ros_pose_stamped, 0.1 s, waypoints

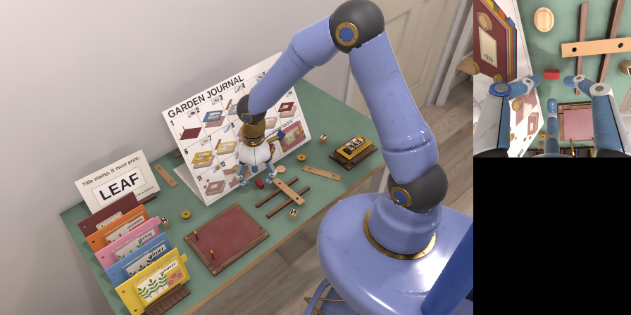R 461 -9 51, 0 1 -100, -59 81 1, 44, tips 0 -31 146, 26 15 147, -26 15 147. Base. Camera 44 602 908, 43 -55 -72, -83 -55 -8
pose: {position: {x: 0.4609, y: -0.0086, z: 0.0509}, orientation: {x: -0.308, y: 0.951, z: 0.003, w: 0.001}}
gripper: {position: 0.0443}
thumb: {thumb_x: 0.0000, thumb_y: -0.0306, thumb_z: 0.1464}
index: {index_x: 0.0258, index_y: 0.0151, index_z: 0.1467}
middle: {middle_x: -0.0260, middle_y: 0.0149, middle_z: 0.1468}
base: {forward: 0.0000, left: 0.0000, turn_left: 0.000}

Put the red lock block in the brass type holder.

pose: {position: {x: 0.4609, y: -0.0086, z: 0.0409}, orientation: {x: -0.311, y: 0.950, z: 0.000, w: 0.002}}
gripper: {position: 0.0431}
thumb: {thumb_x: 0.0000, thumb_y: -0.0300, thumb_z: 0.1460}
index: {index_x: 0.0254, index_y: 0.0143, index_z: 0.1468}
middle: {middle_x: -0.0259, middle_y: 0.0148, middle_z: 0.1469}
base: {forward: -0.0001, left: -0.0003, turn_left: 0.000}
